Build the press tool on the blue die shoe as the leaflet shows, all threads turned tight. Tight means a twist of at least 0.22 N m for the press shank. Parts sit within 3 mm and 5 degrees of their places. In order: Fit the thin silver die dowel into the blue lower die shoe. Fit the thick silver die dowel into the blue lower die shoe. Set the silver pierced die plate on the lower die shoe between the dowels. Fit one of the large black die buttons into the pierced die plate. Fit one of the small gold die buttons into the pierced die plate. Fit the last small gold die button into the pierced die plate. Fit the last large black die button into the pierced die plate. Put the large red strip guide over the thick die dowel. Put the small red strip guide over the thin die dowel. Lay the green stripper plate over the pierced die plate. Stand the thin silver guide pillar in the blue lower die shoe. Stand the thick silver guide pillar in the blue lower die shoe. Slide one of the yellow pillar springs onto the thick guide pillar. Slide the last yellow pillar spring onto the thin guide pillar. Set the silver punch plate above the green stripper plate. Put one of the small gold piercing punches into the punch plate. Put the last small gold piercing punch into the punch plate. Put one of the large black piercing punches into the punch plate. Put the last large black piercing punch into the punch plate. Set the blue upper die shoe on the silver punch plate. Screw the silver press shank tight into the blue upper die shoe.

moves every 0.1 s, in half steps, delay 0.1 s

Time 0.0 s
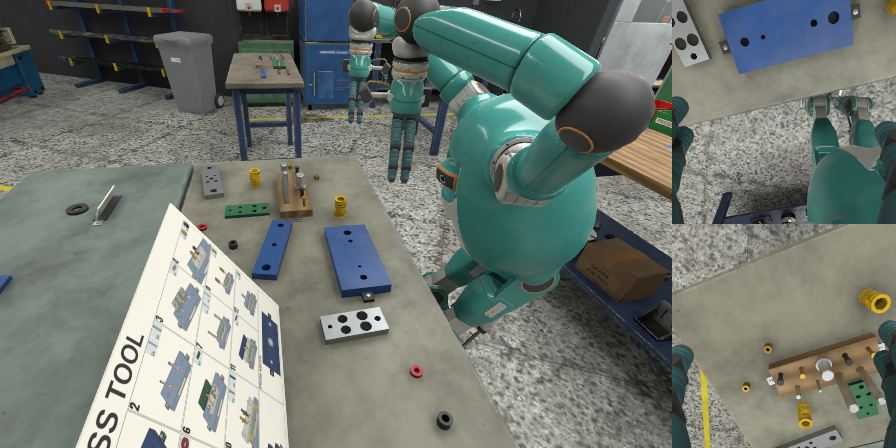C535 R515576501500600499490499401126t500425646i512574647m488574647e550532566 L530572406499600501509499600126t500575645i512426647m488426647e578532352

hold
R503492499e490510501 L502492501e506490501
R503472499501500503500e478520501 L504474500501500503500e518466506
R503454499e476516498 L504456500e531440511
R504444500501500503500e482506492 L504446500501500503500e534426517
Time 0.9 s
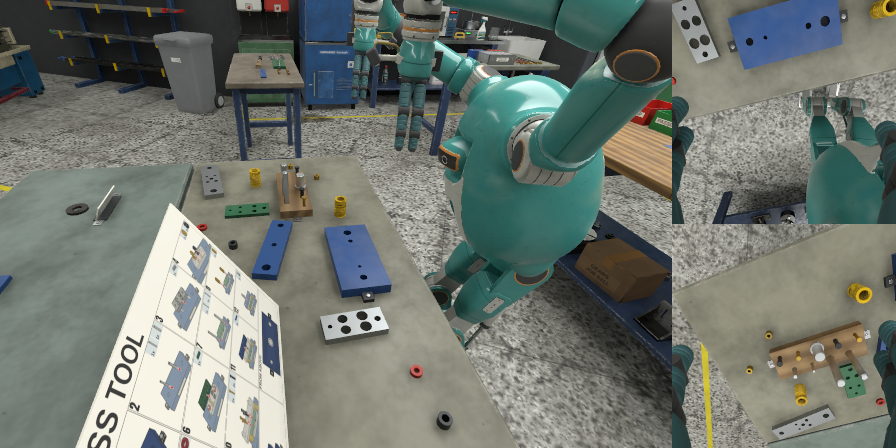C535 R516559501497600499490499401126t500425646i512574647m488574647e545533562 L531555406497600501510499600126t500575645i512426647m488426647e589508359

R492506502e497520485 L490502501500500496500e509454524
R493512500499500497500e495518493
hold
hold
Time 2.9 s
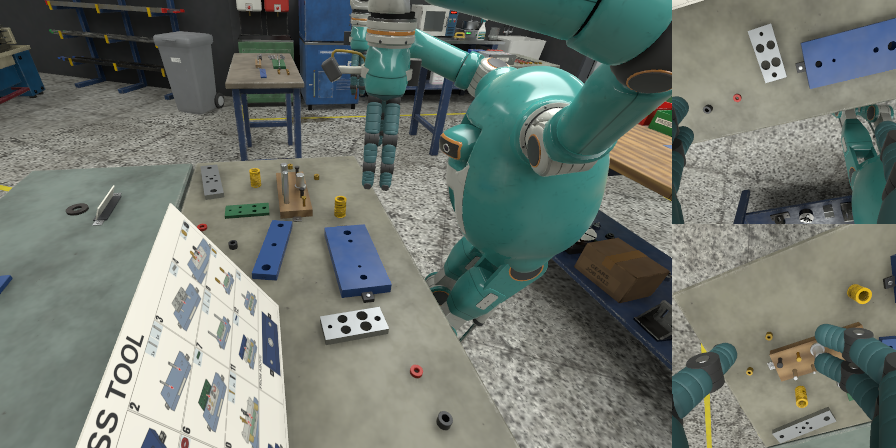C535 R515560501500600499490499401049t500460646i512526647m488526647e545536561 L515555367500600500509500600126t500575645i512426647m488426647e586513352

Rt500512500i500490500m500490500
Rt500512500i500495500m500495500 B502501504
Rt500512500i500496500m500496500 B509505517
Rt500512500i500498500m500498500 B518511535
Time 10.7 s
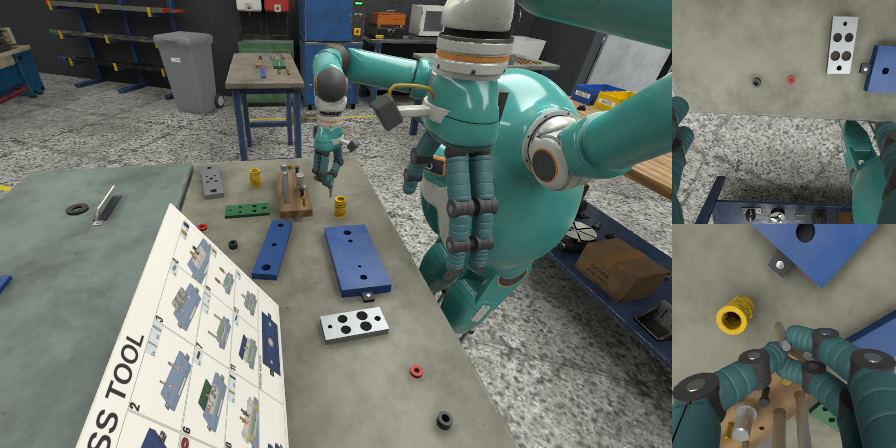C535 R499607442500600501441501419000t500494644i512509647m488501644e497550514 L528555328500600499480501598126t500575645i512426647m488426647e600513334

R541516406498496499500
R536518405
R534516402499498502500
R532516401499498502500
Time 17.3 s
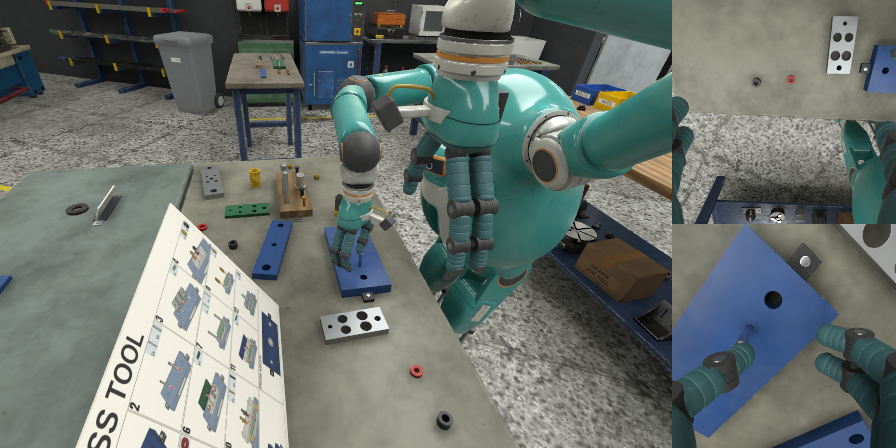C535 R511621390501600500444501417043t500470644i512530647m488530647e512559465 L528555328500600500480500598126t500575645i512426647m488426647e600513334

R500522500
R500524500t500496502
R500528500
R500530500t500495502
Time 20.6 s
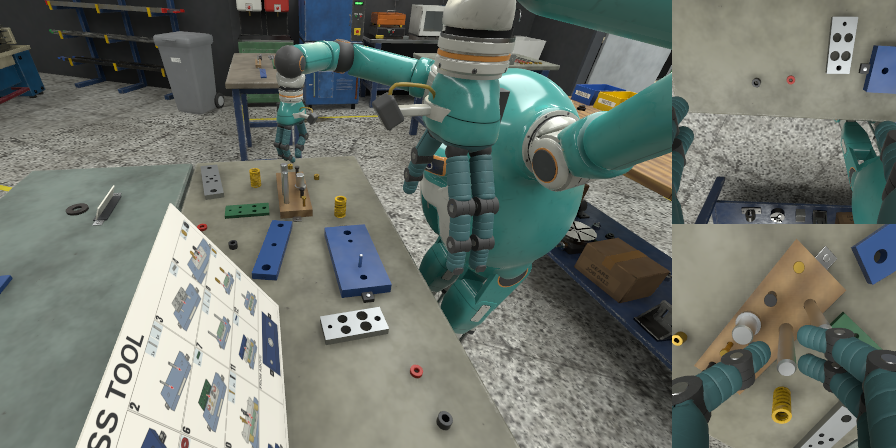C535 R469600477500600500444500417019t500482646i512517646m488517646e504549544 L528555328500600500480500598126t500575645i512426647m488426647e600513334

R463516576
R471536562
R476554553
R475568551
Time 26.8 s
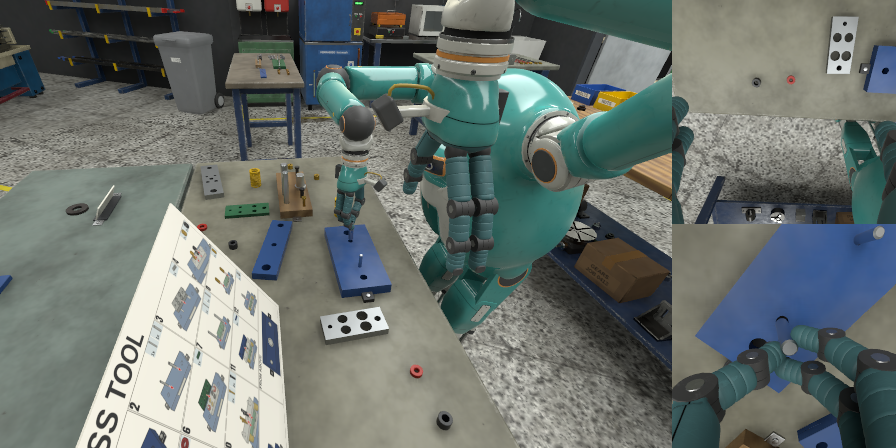C535 R510620422498600491444492417000t500493645i512513647m488500643e497560501 L528555328500600500480500598126t500575645i512426647m488426647e600513334

R501504503492500502500
R499506502
R500506500
R500506500
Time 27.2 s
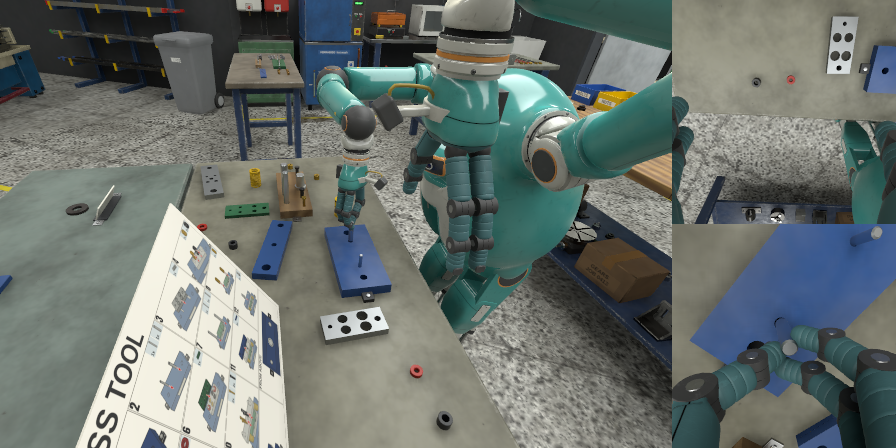C535 R510621423497599487444487418000t500493645i512513647m488500643e497561504 L528555328500600500480500598126t500575645i512426647m488426647e600513334

R500506500
R500506500
R502506501
R502510501
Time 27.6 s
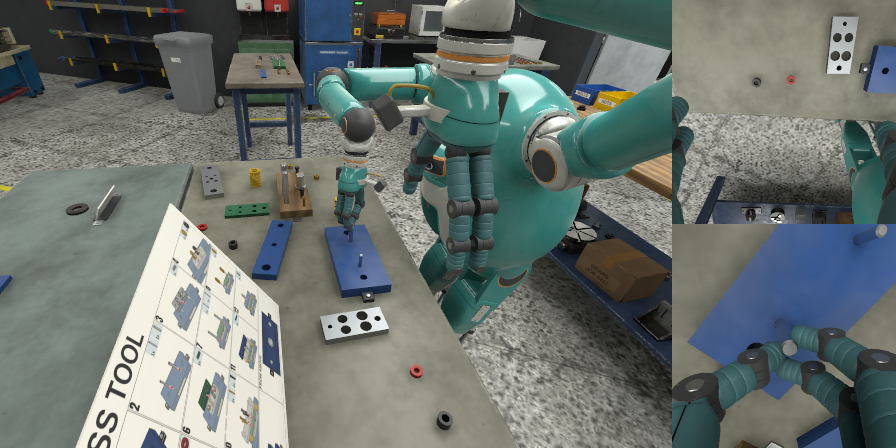C535 R510622423497599486444487418000t500493645i512513647m488500643e497562504 L528555328500600500480500598126t500575645i512426647m488426647e600513334

R500512500
R500514500500500500500
hold
R500510500
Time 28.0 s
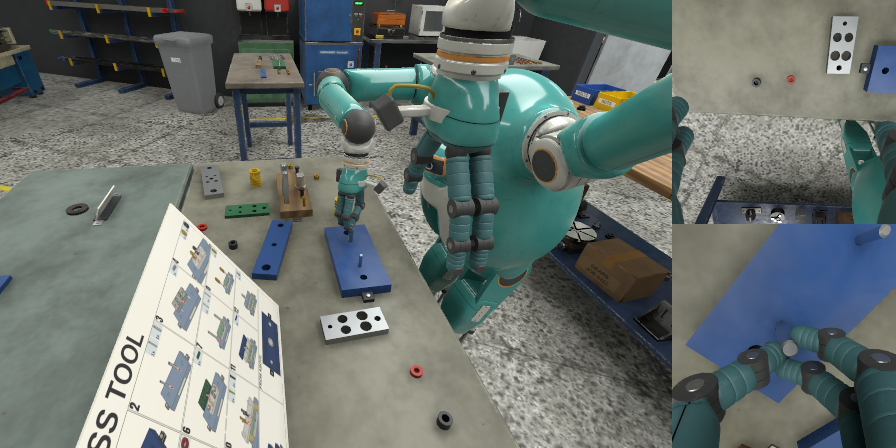C535 R510623423497599486444487418000t500493644i512513647m488500643e497563504 L528555328500600500480500598126t500575645i512426647m488426647e600513334

hold
hold
hold
R499504502t500507498i500489496m500497499
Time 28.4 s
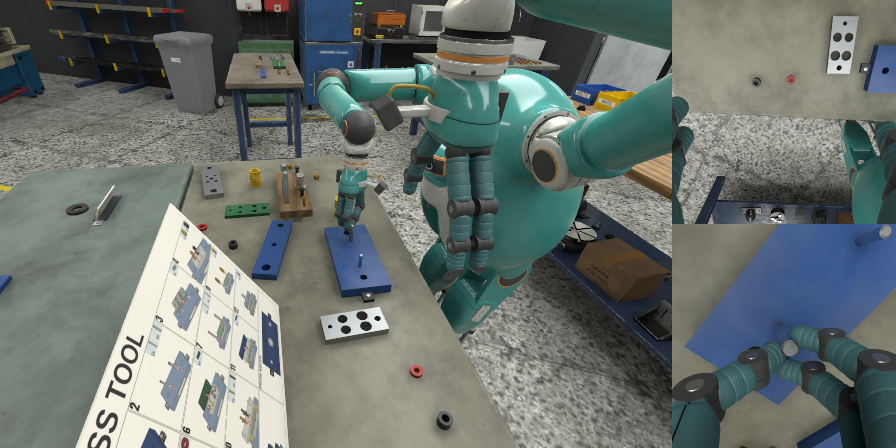C535 R510623422497599486444487418000t500493644i512513647m488500643e497563504 L528555328500600500480500598126t500575645i512426647m488426647e600513334

R499502502t500499500i500499500m500499500
R499500502t500499500i500501500m500501500
R500498500t500497500i500502500m500503500
R500488500503500499500t500497500i500503500m500504500
R500476500505500499500t500491500i500507499m500512501
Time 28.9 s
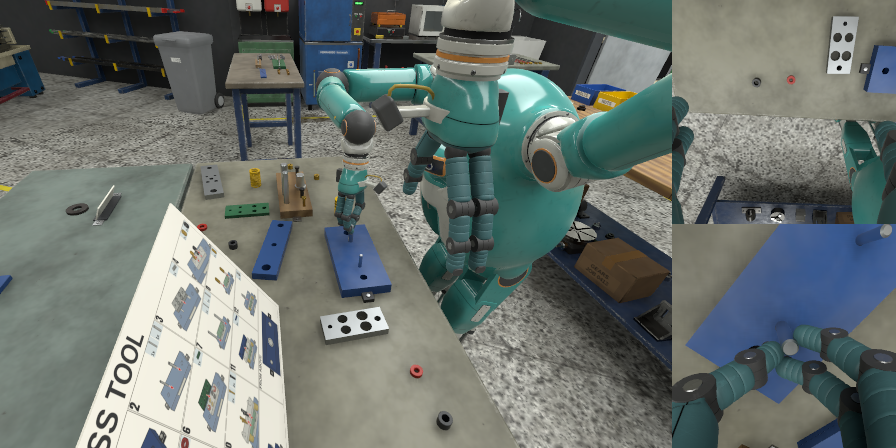C535 R510623423497599486444487418002t500490645i512516647m488502644e497562503 L528555328500600500480500598126t500575645i512426647m488426647e600513334

R499470497507500500500t500483500i500516499m500521502
R497472494508500498500t500481500i500516499m500524502
R491482483508500498500i500509500m500518502
R489494475508500498500t500493500
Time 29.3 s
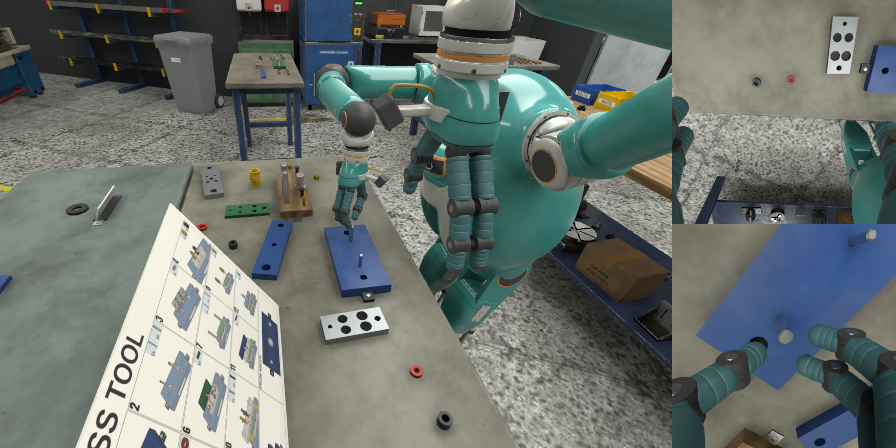C535 R510617422499600492444492417037t500473645i512530646m488523646e497558499 L528555328500600500480500598126t500575645i512426647m488426647e600513334

R486500471508500498500
R486500471510500499500m500502500
R487502474507500500500
R490504478504500500500m500501500
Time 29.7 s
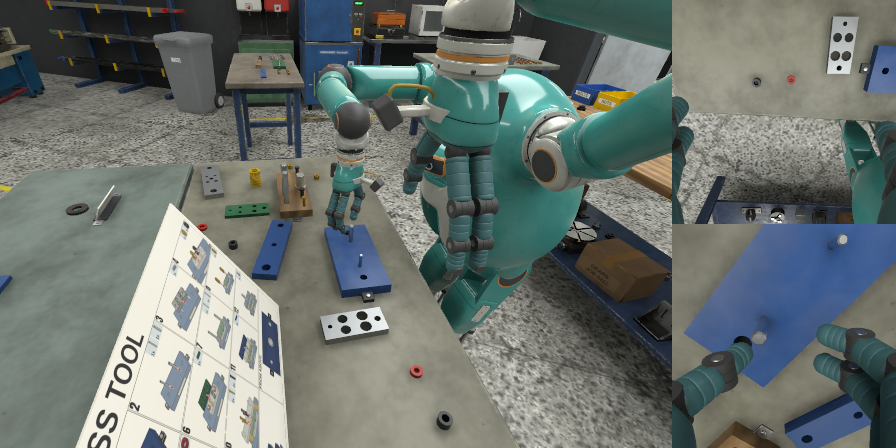C535 R507616416500600498444499417044t500469645i512531647m488529646e499558490 L528555328500600499480500598126t500575645i512426647m488426647e600513334

R494504487
hold
hold
R500500500
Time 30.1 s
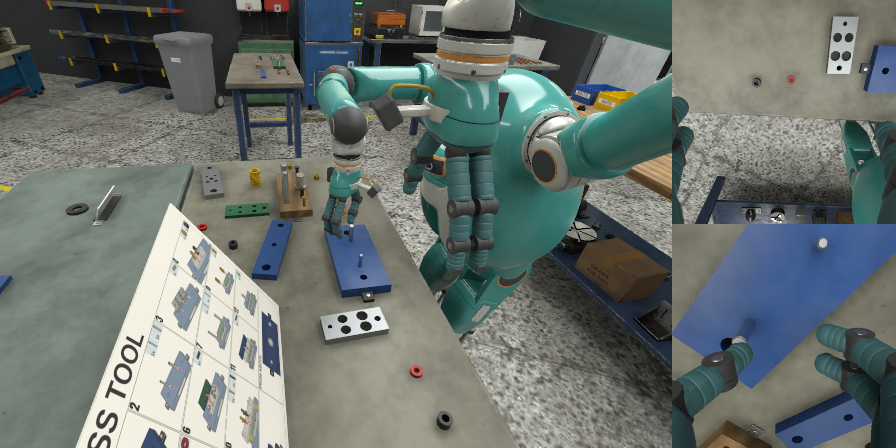C535 R506617413500600500444500417045t500469645i512531647m488530646e500558488 L528555328500600499480500598126t500575645i512426647m488426647e600513334

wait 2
R500502500
R500508500
R499514502
R499514502
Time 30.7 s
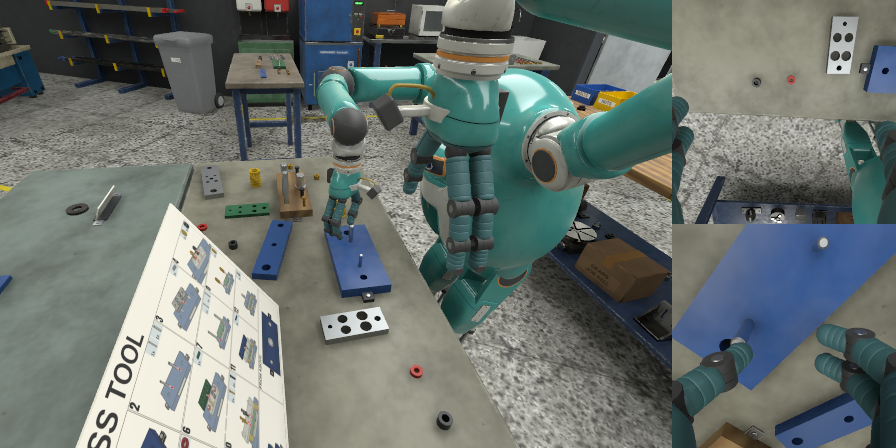C535 R506619414500600500444500417045t500469645i512531647m488530646e500559488 L528555328500600500480500598126t500575645i512426647m488426647e600513334

R499514502
R499518502t500499501
R501522503
R501526503t500496502
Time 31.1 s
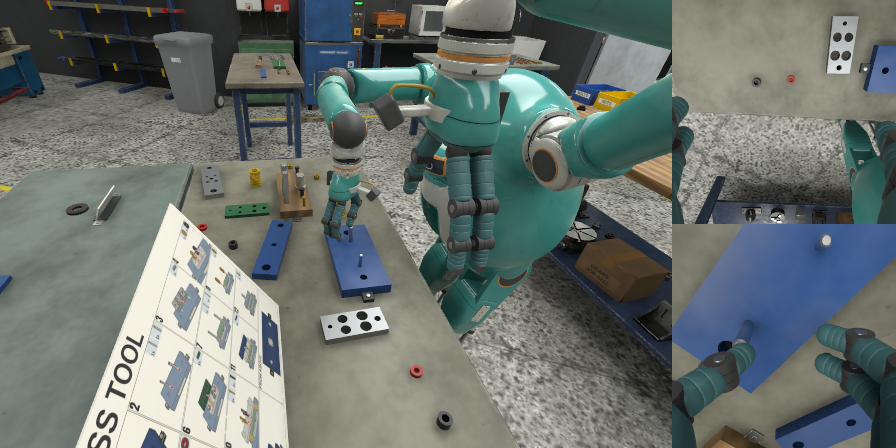C535 R506620414500600500444500417042t500472644i512531647m488530646e500559488 L528555328500600500480500598126t500575645i512426647m488426647e600513334

R499526502
R500524500t500495502
R502524501t500494502
R501524503
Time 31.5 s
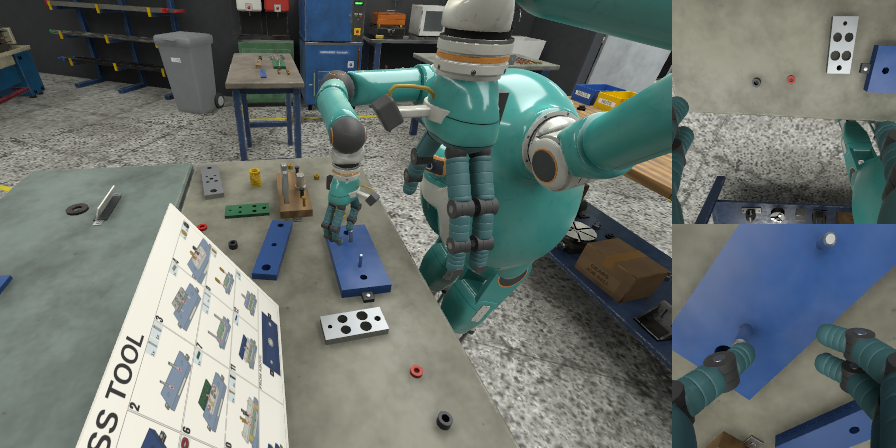C535 R506622414500600500444500417043t500470645i512531647m488530646e500561488 L528555328500600500480500598126t500575645i512426647m488426647e600513334

R501528503t500494502
R501530503
R501532503t500493503
hold
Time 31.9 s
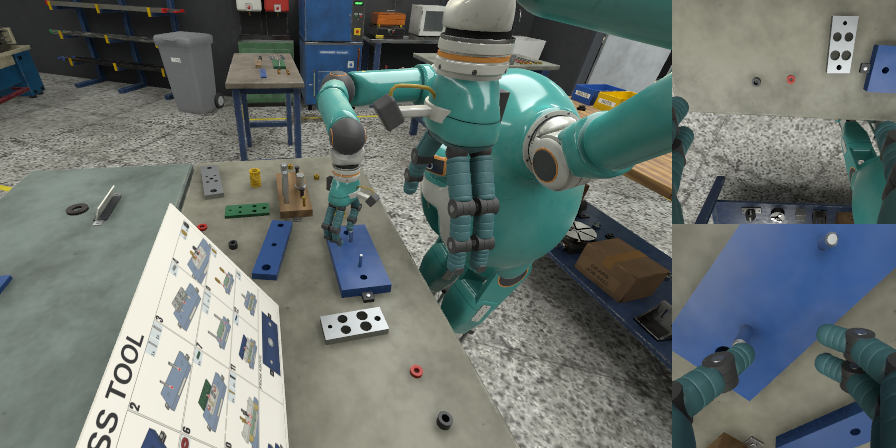C535 R506622414501600501444501417043t500471644i512531647m488530646e500561487 L528555328500600500480500598126t500575645i512426647m488426647e600513334

hold
R502514501t500492504
R502494501t500491504
R502474504
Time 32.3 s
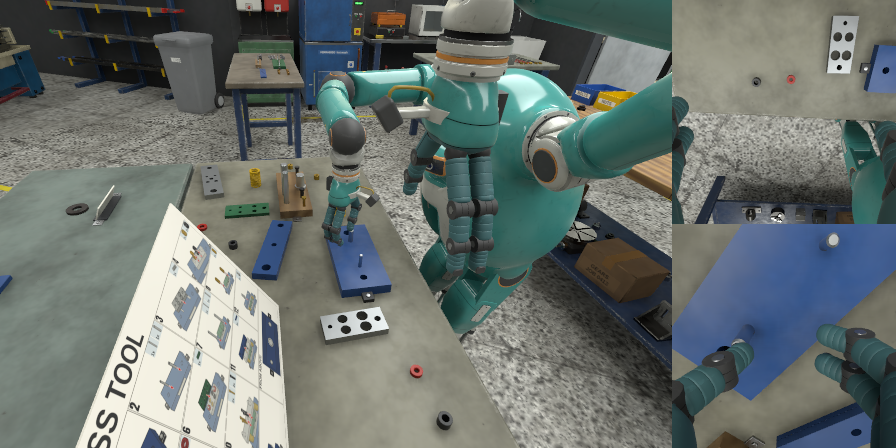C535 R506622414501600501444502417047t500466647i512531647m488530646e500561487 L528556328500600500480500598126t500575645i512426647m488426647e600513334

R500456512t500496501
R501452535t500504498
R498460559t500506498
R499470582t500505498
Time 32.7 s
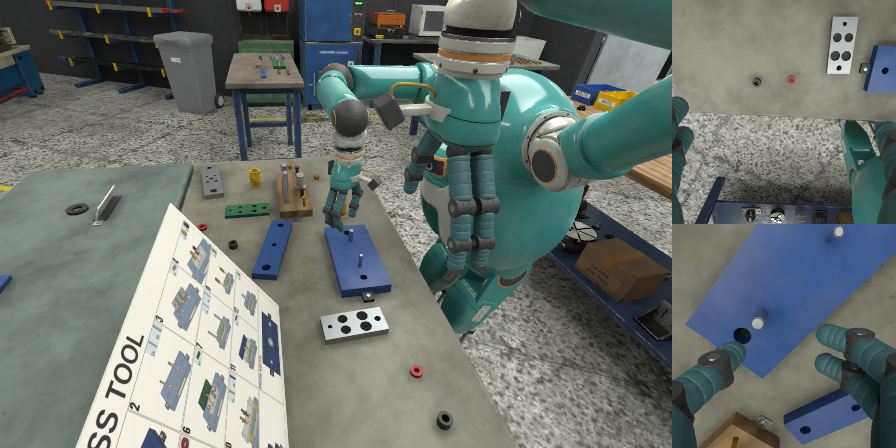C535 R506613421500600499444499417047t500466647i512531647m488530646e498556495 L528555328500600500480500598126t500575645i512426647m488426647e600513334

R499476598e491480596
R499476606
R499476606
R499478606
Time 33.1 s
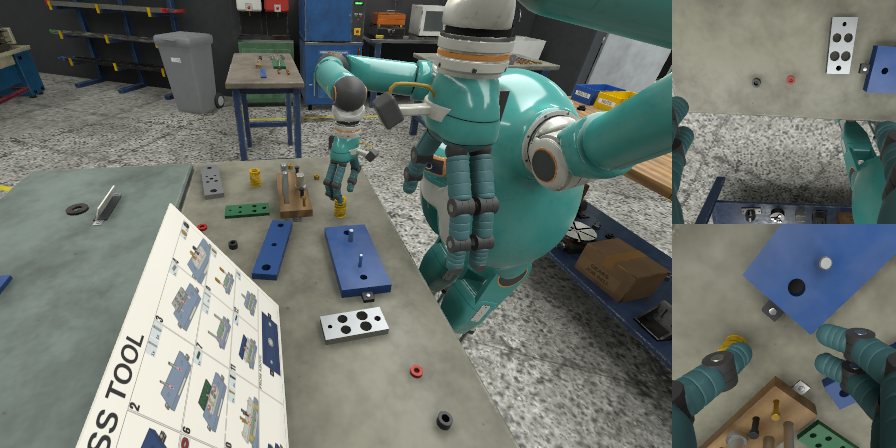C535 R506607443499600499444499417045t500468646i512531647m488530646e497552518 L528555328500600500480500598126t500575645i512426647m488426647e601513334

R497478605
R498478603
R500478604
R499478601
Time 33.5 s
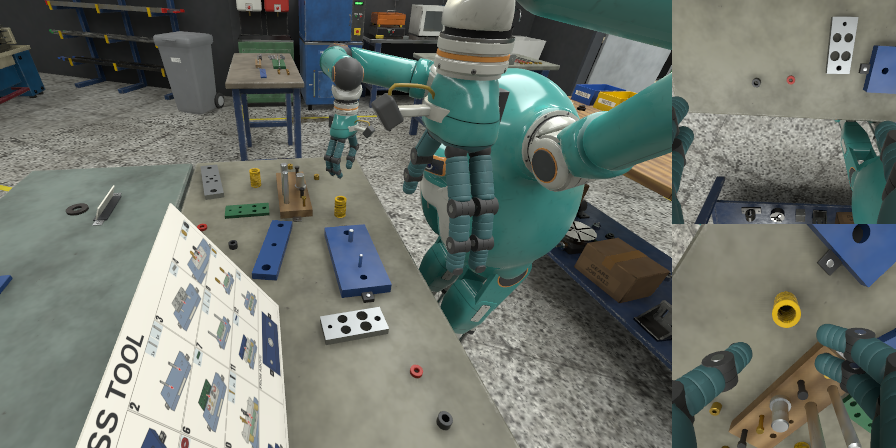C535 R505602466499600499444499417045t500468646i512531647m488530646e502550541 L528555328500600500480500598126t500575645i512426647m488426647e601513334

R498480596
R499484573
R500492548
R500498523503500499500e515488518
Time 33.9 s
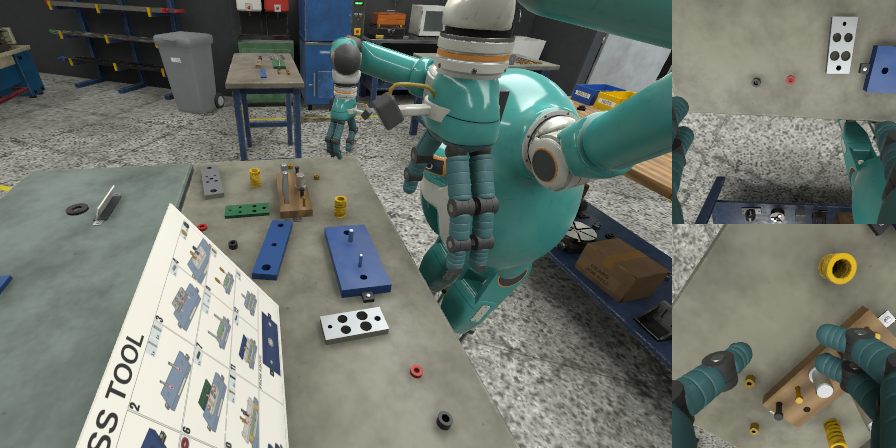C535 R505598483500600499444499417045t500468646i512531647m488530646e511547557 L528555328500600500480500598126t500575645i512426647m488426647e601513334

R499500506
hold
hold
R500500500
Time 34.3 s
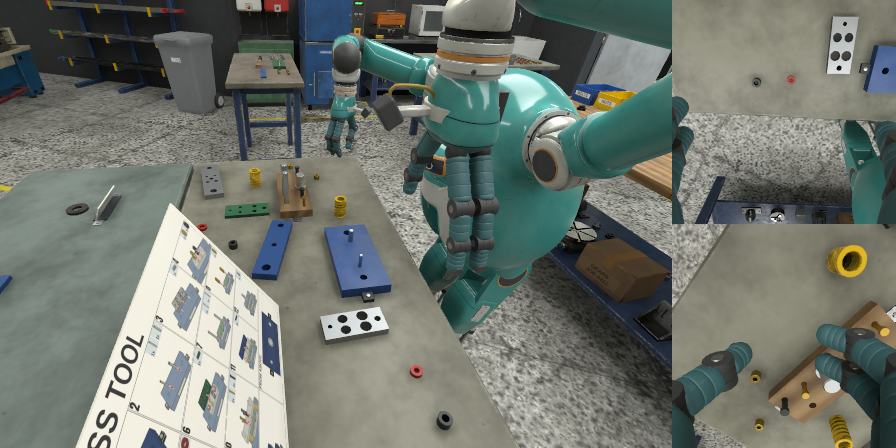C535 R505598483500600500444500417045t500468646i512531647m488530646e512546557 L528555328500600500480500598126t500575645i512426647m488426647e600513334

hold
L502500497500498500500
L507502492500496500500
L509504489501494503500
L511504485501494503500e516508493
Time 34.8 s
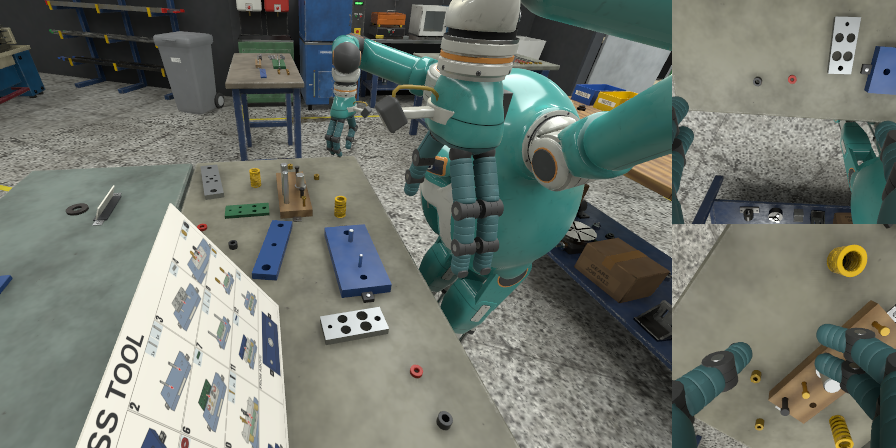C535 R505598483500600500444500417045t500468646i512531647m488530646e512546557 L529556326499600500477500597126t500575645i512426647m488426647e602514333

L513506482501492503500e517506494
L514508483502490504500e519510490
L515510481502490504500e520514489
L516516479503488502500e520518486
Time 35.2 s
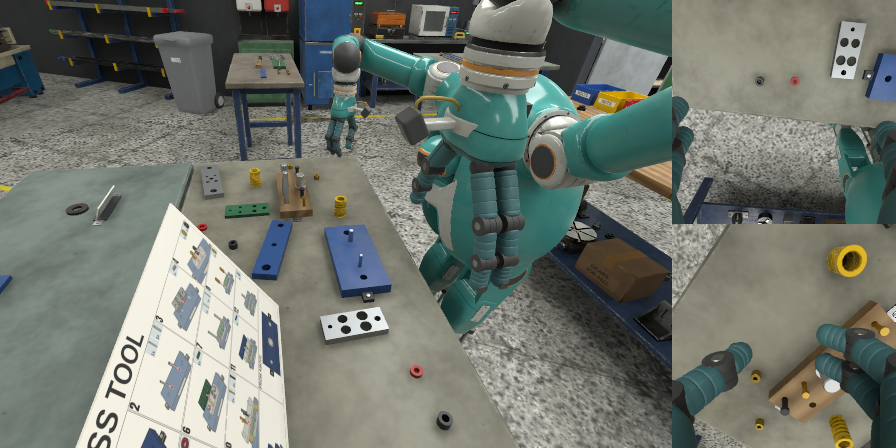C535 R505598483500600500444500417045t500468646i512531647m488530646e511546557 L532557323496600501471498596126t500575645i512426647m488426647e606516331

L514520480505488503500e519524483
L513522482507488504500e519524483
L511528485506488501500e515530481
L508528491506490501500e513532482
